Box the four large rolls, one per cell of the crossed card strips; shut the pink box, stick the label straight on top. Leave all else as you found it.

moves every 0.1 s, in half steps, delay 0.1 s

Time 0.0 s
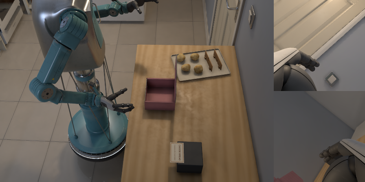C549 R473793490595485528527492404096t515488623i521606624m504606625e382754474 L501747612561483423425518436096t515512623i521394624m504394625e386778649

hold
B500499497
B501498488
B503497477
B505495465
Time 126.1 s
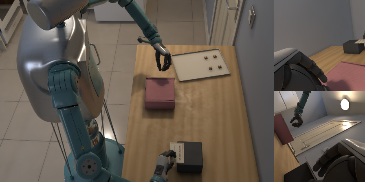C549 R522808413555561557506430571016t515531624i521563625m504562626e441755382 L517800545492578438421533552006t515464625i521443625m504443626e459721610

Rt500504500i500495500m500494500
R501498499i500495500m500494500
Rt500504500i501500500m500494500
R500498500t500505500i500501500
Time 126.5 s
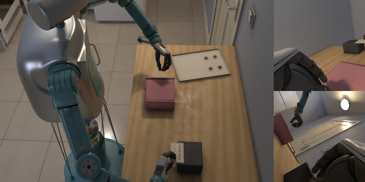C549 R521807413555562557506430571006t516534624i521557626m504554626e441755381 L517800545492578438421533552006t515464625i521443625m504443626e459721610

R500498500t500503499i500497499m500499499
Rt500507498i499492498m500498498
R500500500t501510496i499489496m500497497
R500500500t501511496m500495497
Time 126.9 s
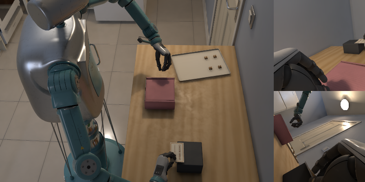C549 R522807413555561557506429571002t515537624i521556625m504553625e441754381 L517800545492578438421533552006t515464625i521443625m504443626e459721610

R500496500497500500500i500493498
R501490501493500501500
R500488503493500501500m501495498
R500488506493500501500t500505498i499495498m501496499
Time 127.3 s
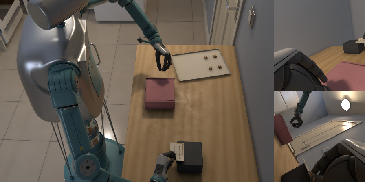C549 R522806413555563556506431572000t516540623i521553625m504552625e440753380 L517800545492578438421533552006t515464625i521443625m504443626e459721610

R500490506492500500500t500507498i499494498
R500490506490500501500t500506498i499495498m500497499
R500490506493500501500t500504499i500497499m500498499
R501492507493500501500
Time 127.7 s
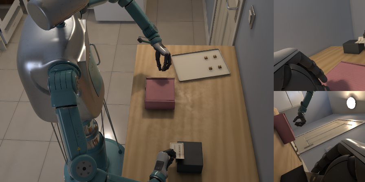C549 R522804414554566552506435576000t515540623i521552625m505551625e438750376 L517800545492578438421533552006t515464625i521443625m504443626e459721610

R501494507493500501500
R501494510492500500500t500505499i500496499
R500494508492500500500
R501494507493500501500
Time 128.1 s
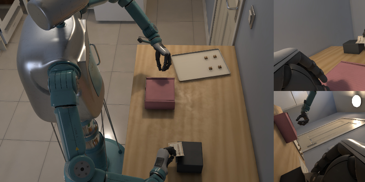C549 R522802416554569548506440580000t515540623i521553625m505551625e437748374 L517800545492578438421533552006t515464625i521443625m504443626e459721610

R501496504i500495498m500497499
hold
hold
R497476500
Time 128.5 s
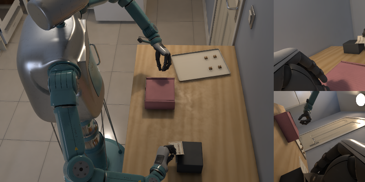C549 R522801416554571546507443582000t515540623i521552625m504551625e436746373 L517800545492578438421533552006t515464625i521443625m504443626e459721610

R494454500
R492440500
R493440504
R493446522503498500500
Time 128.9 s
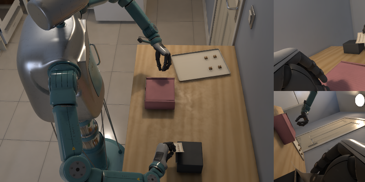C549 R521792416554571545507443582000t515540624i522552625m504551625e433738368 L517800545492578438421533552006t515464625i521443625m504443626e459721610

R492454545504496499500t500507498m500496499
R487464573506496498500
R483472593506496498500
R481478605506498500500
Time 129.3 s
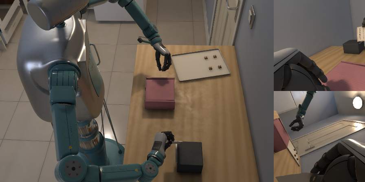C549 R519784425553570548505441580000t515540624i522552625m504550626e433735366 L517800545492578438421533552006t515464625i521443625m504443626e459721610

R484480608506498500500t501508497i499495498m500496498
R484484608t501509497i499494498
R484488608504498499500t501511496m500496497
R485492610504498499500
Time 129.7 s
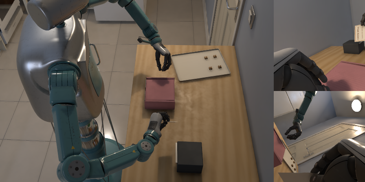C549 R515779448553568551504438579000t515540624i521552625m504550626e435738368 L517800545492578438421533552006t515464625i521443625m504443626e459721610

R485496610504498499500i499493497m501495497
R487500608t501511496m501495498
R488502610503498500500
R488506610506500500500
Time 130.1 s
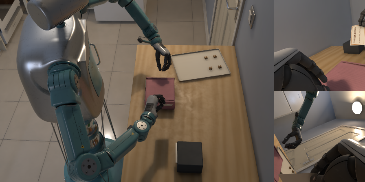C549 R512779474553566553503436577000t515540624i521551625m504550625e446746376 L517800545492578438421533552006t515464625i521443625m504443626e459721610

R487512608506500500500
R487520608506500500500
R488524607506502500500
R488526601506502500500
